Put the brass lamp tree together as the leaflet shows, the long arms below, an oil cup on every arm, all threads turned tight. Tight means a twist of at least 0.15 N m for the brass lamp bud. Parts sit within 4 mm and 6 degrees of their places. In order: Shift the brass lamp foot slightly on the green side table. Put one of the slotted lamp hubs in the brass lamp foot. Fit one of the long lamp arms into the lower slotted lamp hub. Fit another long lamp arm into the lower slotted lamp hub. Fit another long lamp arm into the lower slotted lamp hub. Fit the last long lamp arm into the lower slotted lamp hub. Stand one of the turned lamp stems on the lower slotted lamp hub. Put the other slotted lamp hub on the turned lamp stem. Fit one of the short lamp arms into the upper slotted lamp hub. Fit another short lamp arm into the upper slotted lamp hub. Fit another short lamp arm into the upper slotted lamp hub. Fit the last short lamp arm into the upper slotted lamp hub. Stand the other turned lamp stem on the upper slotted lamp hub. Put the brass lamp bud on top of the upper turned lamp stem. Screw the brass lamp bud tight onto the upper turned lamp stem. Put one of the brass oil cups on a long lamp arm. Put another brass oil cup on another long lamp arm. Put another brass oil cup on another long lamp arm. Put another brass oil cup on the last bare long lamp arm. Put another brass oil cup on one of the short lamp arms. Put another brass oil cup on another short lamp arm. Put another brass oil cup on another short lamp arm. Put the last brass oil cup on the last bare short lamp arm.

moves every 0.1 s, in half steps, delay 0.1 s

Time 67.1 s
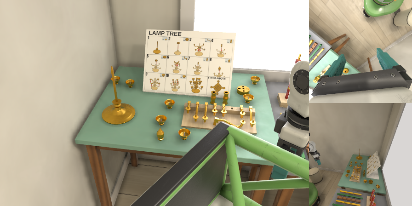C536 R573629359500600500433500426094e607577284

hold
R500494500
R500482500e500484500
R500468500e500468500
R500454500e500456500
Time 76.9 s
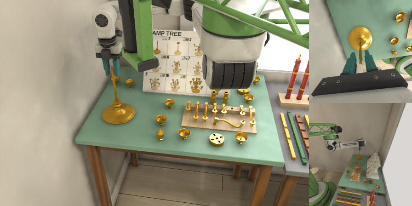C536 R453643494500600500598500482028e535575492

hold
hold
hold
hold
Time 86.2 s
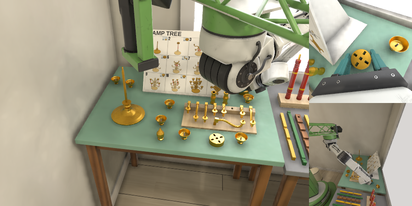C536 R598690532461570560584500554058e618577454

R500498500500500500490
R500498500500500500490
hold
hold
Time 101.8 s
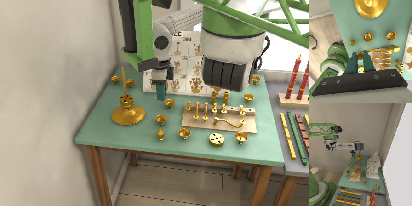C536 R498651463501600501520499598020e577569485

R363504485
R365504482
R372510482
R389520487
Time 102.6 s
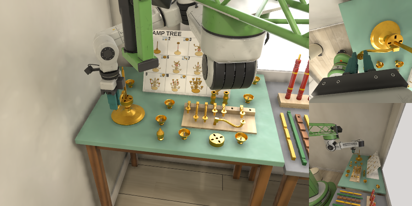C536 R457659461501600500520500598020e531578492

R502500501500500500500
hold
R502498501
R502504501
R502514501
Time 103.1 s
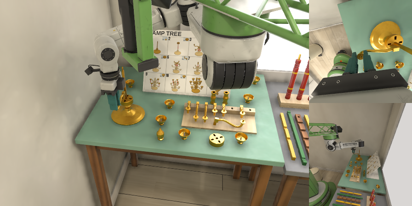C536 R457660461500600499520501598020e531579492

R502522501
R502522501
R501522498
R502524501
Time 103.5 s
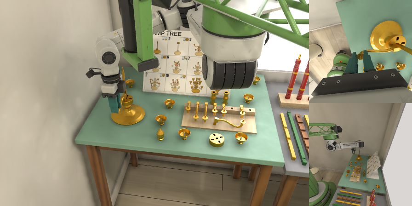C536 R458663461500600499520501598020e531581492

R500520503
R501512506
hold
hold
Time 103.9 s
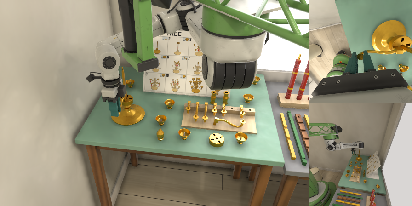C536 R457667461500600499520501598020e530584492

R503500507
R503498507
R503486507
R501470508
R501462506
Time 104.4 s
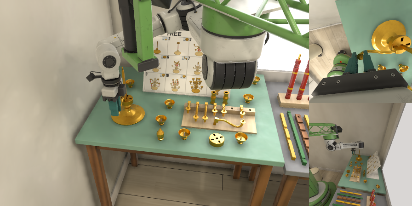C536 R458665461500600499520501598020e531583492

R500462503
R498476499
hold
hold
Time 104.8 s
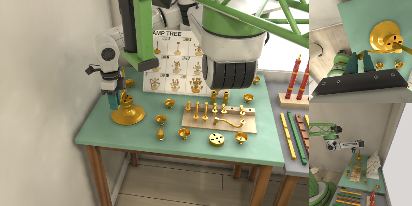C536 R458660462500600499520500598020e531579492

R501498498
hold
hold
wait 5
R500500500503500510500
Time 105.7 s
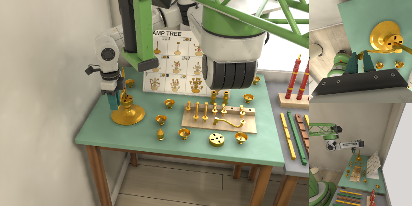C536 R458660461500600499520500598020e531579492

R502500501505500521500
R502504501507500535500
R497508500509500546500
R496512499509500543500
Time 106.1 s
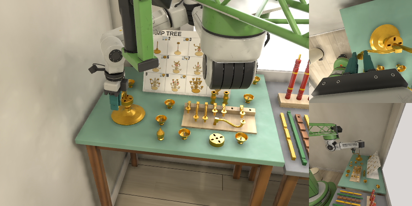C536 R458660462487599503520500598020e538580492

R496512499507500532500
R497514500504500518500
R500516500
R500520500
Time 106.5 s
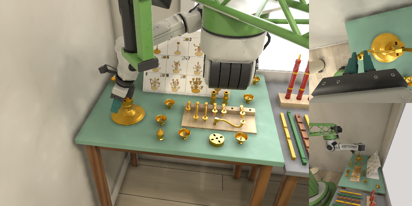C536 R457663462464593507520500598020e549585492

R500524500
R500522500
R500520500
R500512500
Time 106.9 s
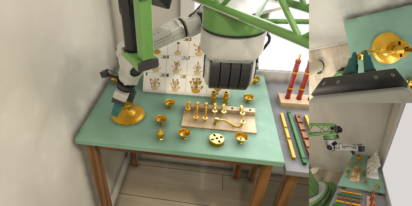C536 R457667462463593508520500598020e549588492

hold
hold
R501486498
R500470500
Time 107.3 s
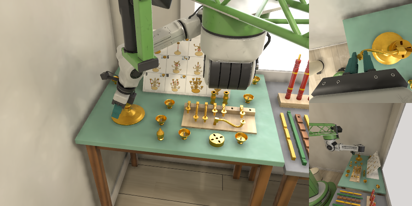C536 R457669462463593508520500598020e549589492

R502460501
R499460502
R493466500
R487474501
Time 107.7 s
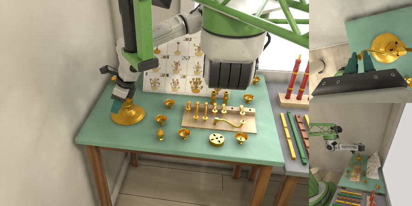C536 R457662462463593507520500598020e550585492

R489484502
hold
hold
hold
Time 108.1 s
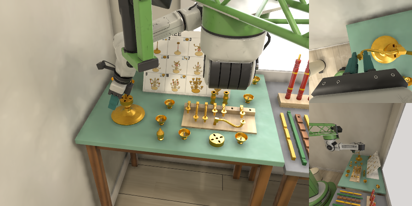C536 R455659462463593507520500598020e548583492

R502480497498496499500
R510460493498488496500
R535452486497476490500
R564460477495460487500
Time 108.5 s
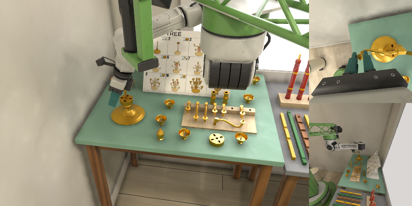C536 R456654461465594504514501599020e549580492

R587478481495442479500
R601494493494428474500
R599502512496420468500
R592504529500416466500
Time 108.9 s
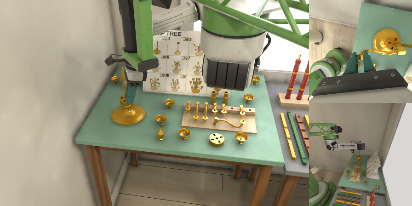C536 R474650459481598489472505596020e561575490

R583504542506416467500
R578504556511416468500
R573506570515416469500
R564510583518420471500
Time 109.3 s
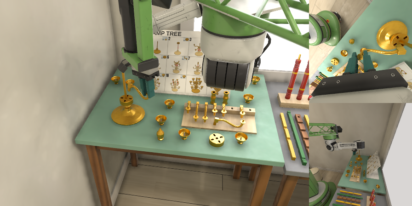C536 R491651468510599492425513564020e563570489

R537524586518434478500
R508538577516450484500
R485542551511468491500
R477538525506482495500
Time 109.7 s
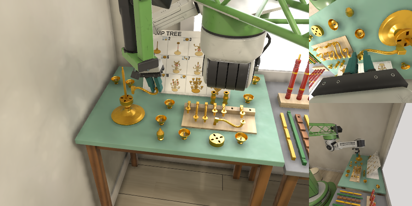C536 R497657484524596510407520529020e559567490

R483524510503492500500
R493508503502496501500
hold
hold
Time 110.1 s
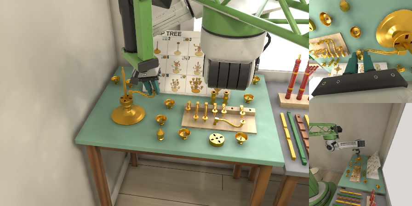C536 R495661486525596513405521524020e554570491

hold
R500506500
R500512500
R500510500
hold
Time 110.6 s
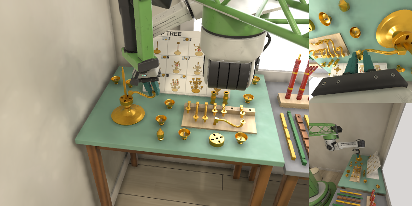C536 R495662486525596513405521524020e554571491

hold
R500508500
R500516500
R500520500
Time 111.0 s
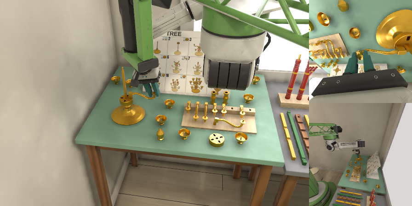C536 R495664486524596513405521524020e554572491

R500518500
R500512500
hold
hold
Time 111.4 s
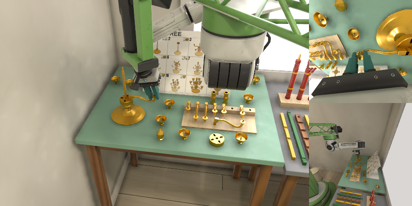C536 R495667486524596513405521524020e553574491

hold
R500498500500500500510
R500498500500500500509
hold
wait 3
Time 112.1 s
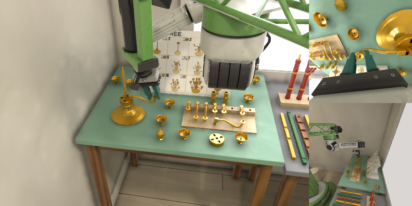C536 R495667486524596513405521524029e553574491

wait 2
R497486498
R495468494
R497448490
R509440491499500502489e523468492
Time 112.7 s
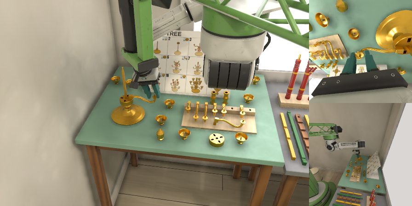C536 R494664485524596513405521524029e553572491

R550460492497498505500
R593490498496498509500
R614520506494496515500
R617538512492496519500
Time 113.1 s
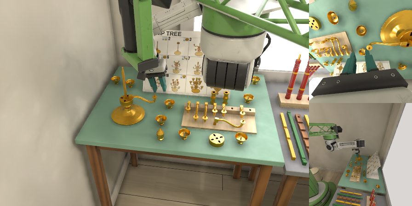C536 R503657484521597512404518523025e566567488

R616546514490496520500
R613548510490496520500
R600556505493496517500
R582564499495498511500
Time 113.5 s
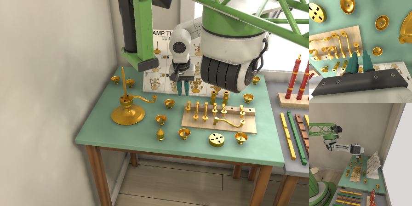C536 R527665487506600507402505519018e597571474

R548560498
R522548501499500502500
R504528501
hold
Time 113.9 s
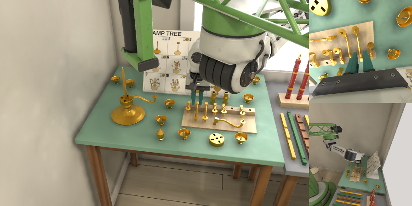C536 R538677487501600504402500518018e608579466

hold
hold
R500516500500502500500
R500532500
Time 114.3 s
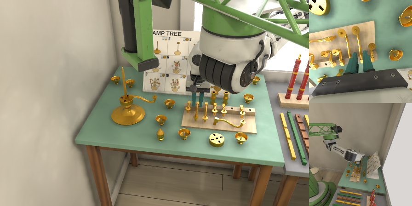C536 R539679486501600504402500518018e608579466

R499538502
R500530503
R502518501
hold
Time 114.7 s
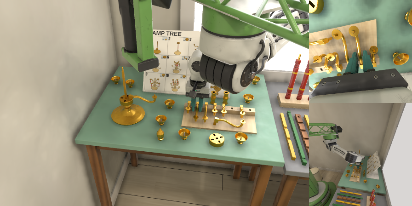C536 R539686487501600504402500519018e607584467

hold
R500498500502500501482
hold
hold
hold
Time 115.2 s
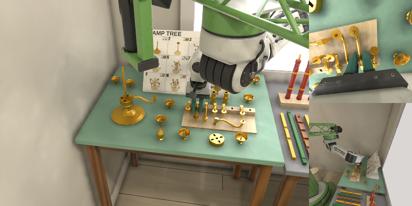C536 R539686487500600504402500519018e607585467

hold
hold
hold
hold
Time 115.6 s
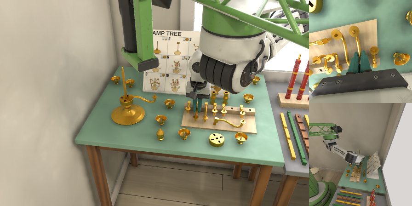C536 R539686487500600505402500519009e607585467

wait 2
R501486498
R500472497e508488496
R498460499
R492452497
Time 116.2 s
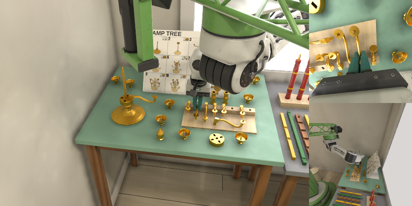C536 R539683487500600505402500519008e608583466

R474438499
R450428498
R420426499498500499500
R401428498
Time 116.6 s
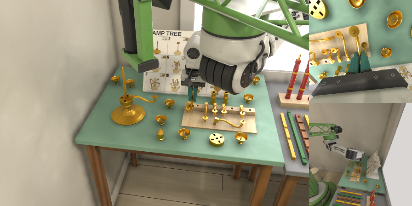C536 R532670486501600505402500519008e606576468

R387436496497500500500
R383446492
R379456487499500502500
R376464480499500502500
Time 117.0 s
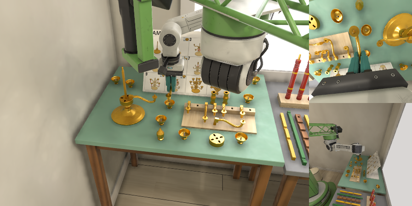C536 R508657485501600503402500519008e588570480

R377474473
R375482469497500500500
R375496465496500502500
R380508465
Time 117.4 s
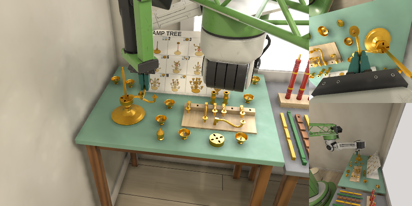C536 R482652480501600501402500519008e564570489

R394528476
R414544490
R450550508
R482540519
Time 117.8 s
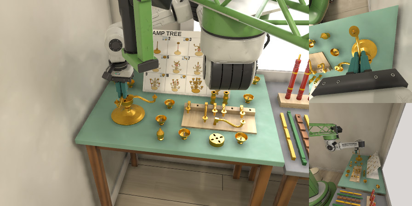C536 R462659476500600500402500519008e541576492

R500522517
R503508507
hold
hold
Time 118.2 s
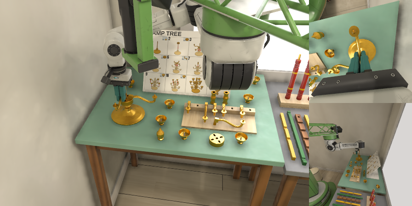C536 R461664479500600501402499519008e539580492

R501506498497500500500
R501514498
R501518498
R501516498
R500518500
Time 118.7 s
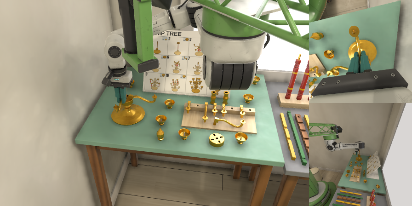C536 R461666478499600499402500519008e539582492

R500522500
R500520500
R501514498
R501508498
